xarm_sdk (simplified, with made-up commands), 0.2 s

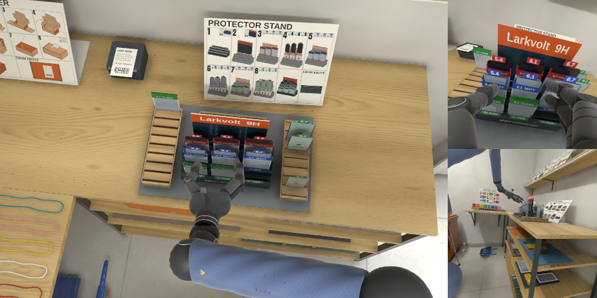R 900 -23 1052, 90 -12 -42, -6 -99 14, 92, tips 0 -58 177, 15 57 178, -15 56 178. Base. Camera 518 -47 2200, 36 0 -93, 1 -100 0
arm.set_servo_cartesian([900.2, -22.8, 1051.7, 161.0, -63.8, 13.7])
arm.set_gripper_position(512)
arm.move_thumb(0.0, -57.7, 176.8)
arm.move_index(15.2, 56.7, 178.1)
arm.move_middle(-15.2, 56.5, 178.3)
base.move(0.0, 0.0, 0.0)

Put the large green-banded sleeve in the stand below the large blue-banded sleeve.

arm.set_servo_cartesian([913.5, 18.6, 1073.5, 160.8, -63.8, 13.7])
arm.set_gripper_position(527)
arm.move_thumb(0.0, -58.5, 176.7)
arm.move_index(15.2, 57.8, 178.0)
arm.move_middle(-15.2, 57.5, 178.3)
